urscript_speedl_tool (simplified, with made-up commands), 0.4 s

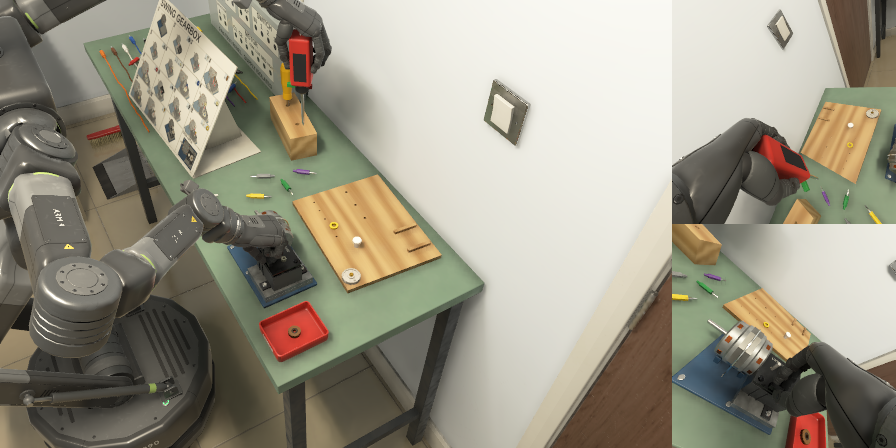R -114 902 772, 11 99 2, 86 -10 50, 3, tips 15 36 125, 24 54 126, 6 54 125, -10 43 56, -22 41 51. L -51 641 1052, 0 100 0, -99 0 13, 36, tips 15 -20 125, 21 -70 125, 4 -71 125, -13 -68 121, -27 -67 109. Base. Camera 992, 2 72 69, 100 -3 0

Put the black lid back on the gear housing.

right: speedl(in_tool([0.001, -0.002, 0.002, 0.01, 0.00, 0.06]), a=5)
right: rq_move(255)
right: set_thumb([0.000, 0.000, 0.000])
right: set_index([0.000, 0.000, 0.000])
right: set_middle([0.000, 0.000, 0.000])
right: set_ring([0.000, 0.000, 0.000])
right: set_little([0.000, 0.000, 0.000])
left: speedl(in_tool([0.000, 0.000, 0.000, 0.00, 0.00, 0.00]), a=5)
left: rq_move(200)
left: set_thumb([0.000, 0.000, 0.000])
left: set_index([0.000, 0.000, 0.000])
left: set_middle([0.000, 0.000, 0.000])
left: set_ring([0.000, 0.000, 0.000])
left: set_little([0.000, 0.000, 0.000])
set_base([0.000, 0.000, 0.000])
